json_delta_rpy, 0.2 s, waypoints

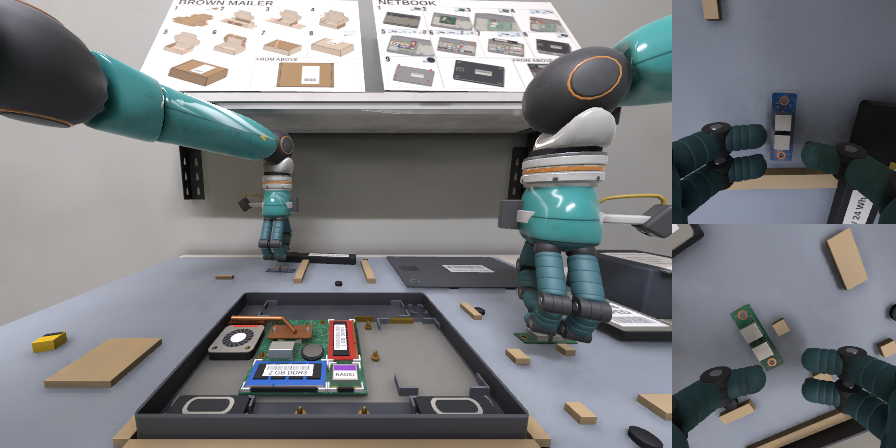R 419 -225 838, 0 0 -100, -90 44 0, 23, tips 0 -21 130, 12 20 131, -12 19 131. L 666 121 838, 0 0 -100, 100 -7 0, 22, tips 0 20 130, 12 -19 131, -12 -19 131. Base. Head 0 8. Camera 189 0 979, 99 0 -14, 0 -100 0

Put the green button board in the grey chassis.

{"right": {"position": {"x": 10.1, "y": -17.1, "z": -1.0}, "rotation": {"roll": -0.6, "pitch": -0.4, "yaw": 19.5}, "thumb": {"thumb_x": 0.0, "thumb_y": 0.1, "thumb_z": 0.1}, "index": {"index_x": 0.0, "index_y": -0.8, "index_z": -0.2}, "middle": {"middle_x": 0.0, "middle_y": -0.4, "middle_z": -0.1}}, "left": {"position": {"x": 0.0, "y": 0.0, "z": 0.3}, "grip": 0.18, "thumb": {"thumb_x": 0.0, "thumb_y": 0.5, "thumb_z": 0.0}, "index": {"index_x": 0.0, "index_y": -0.3, "index_z": 0.1}, "middle": {"middle_x": 0.0, "middle_y": 0.3, "middle_z": 0.2}}}
